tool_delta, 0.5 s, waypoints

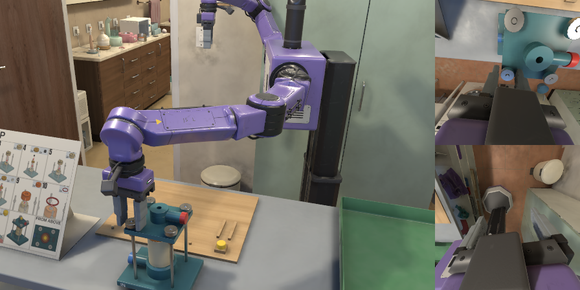R -31 277 1624, 0 100 0, 6 0 100, 94. L -172 497 701, 0 100 0, 94 0 -35, 35. Base. Camera 676, 1 41 91, 100 -3 0

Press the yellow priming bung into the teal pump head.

R500500500 L500500475500500501498
